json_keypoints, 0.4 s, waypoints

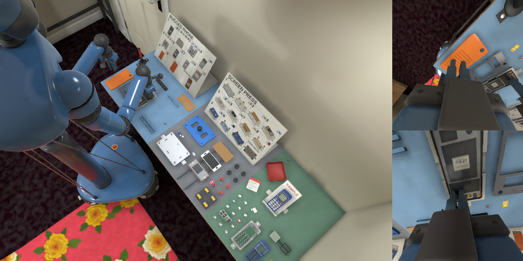R 446 25 26, 0 0 -100, 0 100 0, 8. L 366 275 90, 0 0 -100, 57 -82 0, 12. Base. Camera 147 -804 1407, 25 32 -92, 79 -61 0
{"right": {"points": [445.9, 25.0, 145.9, 446.2, 10.7, 26.0, 446.2, 39.1, 25.9]}, "left": {"points": [365.8, 275.2, 210.1, 375.0, 262.0, 90.1, 356.9, 287.9, 90.1]}, "base": [0.0, 0.0, 0.000]}

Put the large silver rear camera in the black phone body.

{"right": {"points": [445.5, 24.5, 145.8, 445.8, 8.1, 25.8, 445.8, 40.5, 25.8]}, "left": {"points": [365.8, 275.0, 210.2, 375.0, 261.8, 90.2, 356.9, 287.7, 90.1]}, "base": [0.0, -0.1, 0.000]}
